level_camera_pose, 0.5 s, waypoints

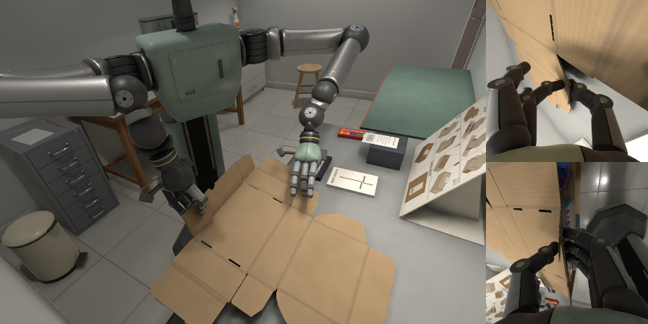R -165 473 476, 24 97 -5, -83 23 51, 4, tips 0 -20 143, 23 2 146, 0 2 146, -23 1 145. L 138 539 582, -18 73 -66, 30 68 67, 0, tips 0 6 143, 23 -64 148, 0 -10 142, -23 -67 147. Base. Camera 1388, -5 58 81, 100 9 0
R459618369524597495417523551004t500500500i500500500m500500500r500500500 L535635396482573434530568567000t500500500i500500500m500500500r500500500 B500500500

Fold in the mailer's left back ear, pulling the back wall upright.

R458623369528596493418527551000t500518492i500488494m500489494r500487492 L533631391504590456543538582000t500489494m500515493
